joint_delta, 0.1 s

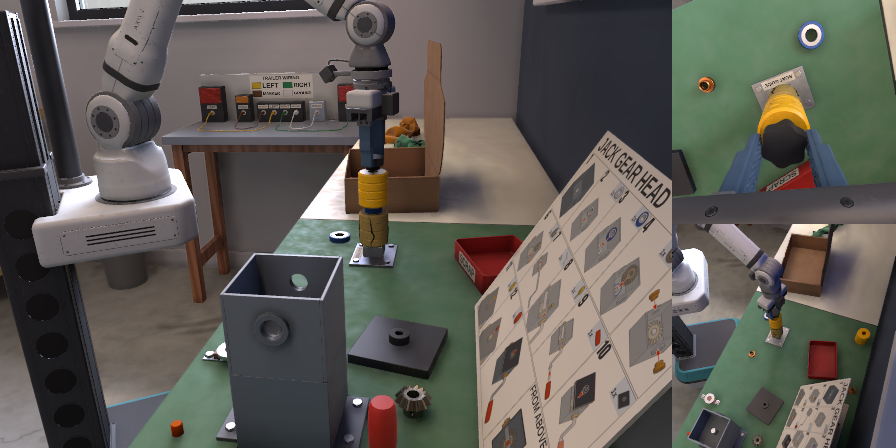R joints 39 24 102 0 54 9, 465 -326 194, 0 0 -100, 74 68 0, 39. Torso joints 487. Camera 67 -1211 421, 32 88 -34, 93 -36 -4

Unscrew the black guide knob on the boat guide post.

R499496502496498209490
